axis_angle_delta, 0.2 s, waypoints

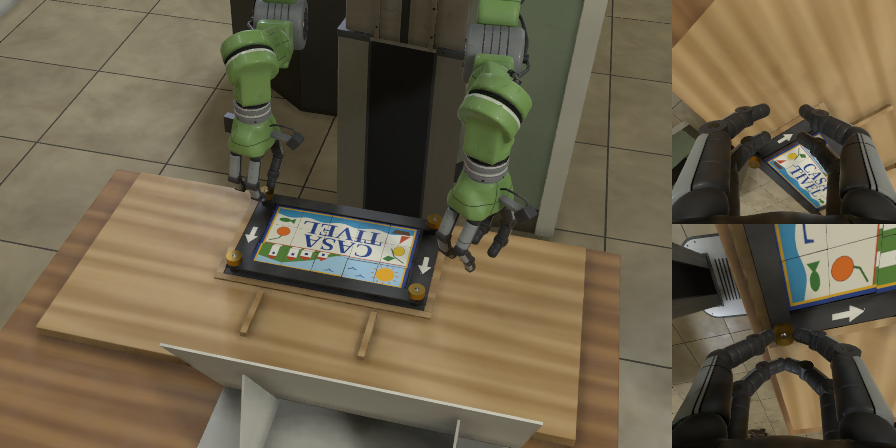R 348 -130 55, 0 0 -100, 100 -7 0, 17, tips 18 -16 146, 18 17 146, -18 5 141, -18 -4 142. L 441 268 119, 0 0 -100, 86 -51 0, 31, tips 19 24 146, 18 -24 147, -18 -24 147, -18 24 147. Base. Camera 1394 403 1004, -70 -26 -66, -35 94 1

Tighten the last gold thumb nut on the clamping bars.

right position: 0.0 0.0 0.2; rotation: 0.23 0.92 -0.31 0.5; gripper: 1.5; thumb: 0.0 -0.1 0.0; index: 0.0 0.1 0.1; middle: 0.0 0.1 0.1; ring: 0.0 -0.1 0.1
left position: 0.1 -0.1 -0.1; rotation: 0.24 0.10 0.97 0.8; gripper: 3.2; thumb: 0.0 0.0 0.0; index: 0.0 0.0 0.0; middle: 0.0 0.0 0.0; ring: 0.0 0.0 0.0
base: 0.0 0.1 0.0
